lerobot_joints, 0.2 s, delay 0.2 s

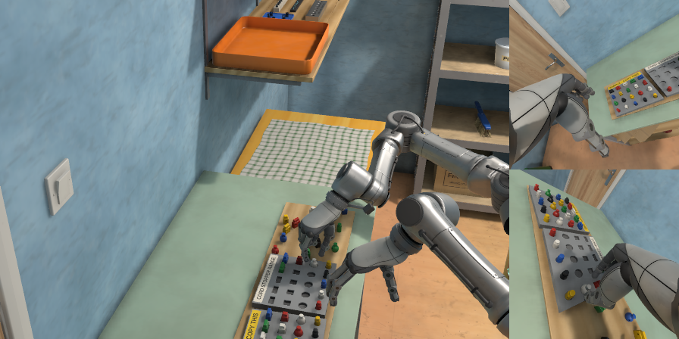R joints 74 70 -70 128 60 -58 53, 615 -162 61, 6 2 -100, 86 51 6, 19, tips 14 25 134, 16 75 135, 7 47 75, -11 45 66. L joints 105 82 -67 106 -88 85 -131, 550 246 278, 0 0 -100, -100 0 0, 104, tips 9 10 133, 25 -112 135, 6 -113 135, -11 -113 131. Torso joints 501. Base. Camera 751 1284 1164, 2 -86 -50, -100 -2 1
{"right_j1.pos": 74.1, "right_j2.pos": 70.4, "right_j3.pos": -69.9, "right_j4.pos": 128.4, "right_j5.pos": 59.8, "right_j6.pos": -57.7, "right_j7.pos": 53.0, "right_grip.pos": 19, "right_thumb_x.pos": 14.4, "right_thumb_y.pos": 25.3, "right_thumb_z.pos": 134.3, "right_index_x.pos": 16.2, "right_index_y.pos": 74.7, "right_index_z.pos": 134.9, "right_middle_x.pos": 6.9, "right_middle_y.pos": 47.0, "right_middle_z.pos": 74.6, "right_ring_x.pos": -10.8, "right_ring_y.pos": 45.0, "right_ring_z.pos": 66.4, "left_j1.pos": 104.8, "left_j2.pos": 82.1, "left_j3.pos": -67.2, "left_j4.pos": 106.0, "left_j5.pos": -88.5, "left_j6.pos": 85.3, "left_j7.pos": -130.7, "left_grip.pos": 100, "left_thumb_x.pos": 8.8, "left_thumb_y.pos": 9.9, "left_thumb_z.pos": 133.1, "left_index_x.pos": 24.9, "left_index_y.pos": -112.5, "left_index_z.pos": 134.8, "left_middle_x.pos": 6.5, "left_middle_y.pos": -112.6, "left_middle_z.pos": 135.3, "left_ring_x.pos": -11.4, "left_ring_y.pos": -113.2, "left_ring_z.pos": 131.3, "t1.pos": 501.3, "forward.pos": 0.0, "left.pos": 0.0, "turn_left.pos": 0.0}

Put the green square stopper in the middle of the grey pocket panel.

{"right_j1.pos": 75.5, "right_j2.pos": 71.5, "right_j3.pos": -68.8, "right_j4.pos": 128.4, "right_j5.pos": 59.7, "right_j6.pos": -64.9, "right_j7.pos": 63.1, "right_grip.pos": 17, "right_thumb_x.pos": 14.3, "right_thumb_y.pos": 26.8, "right_thumb_z.pos": 134.3, "right_index_x.pos": 15.7, "right_index_y.pos": 73.9, "right_index_z.pos": 135.6, "right_middle_x.pos": 6.9, "right_middle_y.pos": 47.0, "right_middle_z.pos": 78.1, "right_ring_x.pos": -10.8, "right_ring_y.pos": 44.0, "right_ring_z.pos": 70.8, "left_j1.pos": 104.8, "left_j2.pos": 82.1, "left_j3.pos": -67.2, "left_j4.pos": 106.0, "left_j5.pos": -88.5, "left_j6.pos": 85.3, "left_j7.pos": -130.7, "left_grip.pos": 100, "left_thumb_x.pos": 8.8, "left_thumb_y.pos": 9.9, "left_thumb_z.pos": 133.1, "left_index_x.pos": 24.9, "left_index_y.pos": -112.5, "left_index_z.pos": 134.8, "left_middle_x.pos": 6.5, "left_middle_y.pos": -112.6, "left_middle_z.pos": 135.3, "left_ring_x.pos": -11.4, "left_ring_y.pos": -113.2, "left_ring_z.pos": 131.3, "t1.pos": 501.3, "forward.pos": 0.0, "left.pos": 0.0, "turn_left.pos": 0.0}
